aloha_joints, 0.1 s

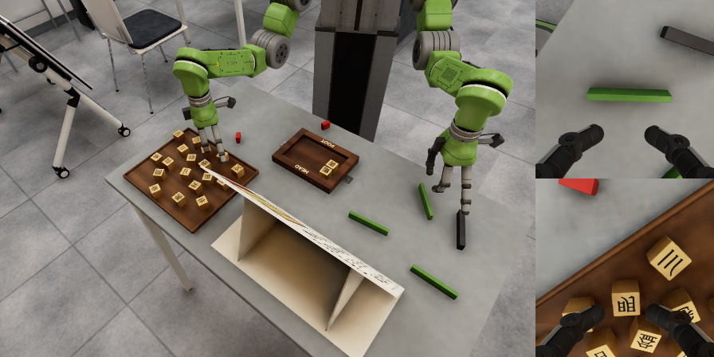R joints 23 -7 37 86 113 156 58, 435 -349 56, 0 0 -100, 85 52 0, 126, tips 18 -101 130, 18 104 128, -18 25 146, -18 -25 147. L joints 11 -15 64 65 118 151 -59, 475 271 95, 0 0 -100, 97 24 0, 126, tips 18 104 128, 18 -104 128, -18 -25 147, -18 25 147. Torso joints 757. Base. Camera 1099 54 782, -60 -22 -77, -26 96 -6
[0.185, -0.260, 1.111, 1.136, 2.055, 2.629, -1.026, 1.00, 0.018, 0.104, 0.128, 0.018, -0.104, 0.128, -0.018, -0.025, 0.147, -0.018, 0.025, 0.147, 0.406, -0.126, 0.644, 1.504, 1.976, 2.720, 1.017, 1.00, 0.018, -0.101, 0.130, 0.018, 0.104, 0.128, -0.018, 0.025, 0.146, -0.018, -0.025, 0.147, 0.757, 0.000, 0.000, 0.000]

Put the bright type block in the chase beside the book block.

[0.185, -0.259, 1.104, 1.140, 2.060, 2.624, -1.022, 1.00, 0.018, 0.104, 0.128, 0.018, -0.103, 0.128, -0.018, -0.025, 0.147, -0.018, 0.025, 0.147, 0.406, -0.106, 0.574, 1.516, 2.065, 2.616, 1.116, 1.00, 0.018, -0.102, 0.129, 0.018, 0.104, 0.128, -0.018, 0.025, 0.147, -0.018, -0.025, 0.147, 0.758, 0.000, 0.000, 0.000]
